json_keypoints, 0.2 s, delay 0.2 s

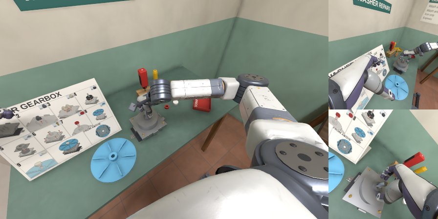R 514 -145 131, 0 0 -100, 98 18 0, 46, tips 15 16 124, 24 77 125, 6 78 125, -10 40 67, -22 39 60. L 479 279 328, -32 -66 -68, -87 49 -7, 96, tips 15 12 123, 21 -106 124, 4 -106 125, -13 -107 122, -28 -104 102. Base. Head -28 48. Camera 120 -37 600, 59 -31 -74, -47 -88 0
{"right": {"points": [513.7, -145.3, 251.5, 481.0, -151.0, 131.5, 546.2, -139.0, 131.4], "thumb": [15.1, 16.1, 124.0], "index": [23.7, 77.0, 125.0], "middle": [6.4, 77.9, 125.1], "ring": [-10.0, 40.1, 66.6], "little": [-21.6, 39.2, 60.0]}, "left": {"points": [517.6, 358.3, 409.6, 428.5, 307.6, 324.4, 529.1, 250.4, 332.3], "thumb": [15.1, 12.1, 123.0], "index": [21.1, -105.7, 124.2], "middle": [4.0, -106.2, 125.3], "ring": [-12.6, -106.9, 121.5], "little": [-28.2, -104.4, 102.2]}, "base": [0.0, 0.0, 0.000], "head": [-0.489, 0.840]}

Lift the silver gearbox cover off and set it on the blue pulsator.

{"right": {"points": [513.6, -145.4, 244.7, 480.7, -151.1, 124.7, 546.6, -139.0, 124.7], "thumb": [15.2, 15.5, 124.0], "index": [23.7, 77.1, 125.0], "middle": [6.4, 78.1, 125.1], "ring": [-10.1, 40.1, 66.2], "little": [-21.2, 39.2, 59.3]}, "left": {"points": [517.2, 358.4, 409.6, 428.0, 307.7, 324.5, 528.6, 250.4, 332.3], "thumb": [15.2, 12.2, 123.3]}, "base": [0.0, 0.1, 0.000], "head": [-0.487, 0.840]}
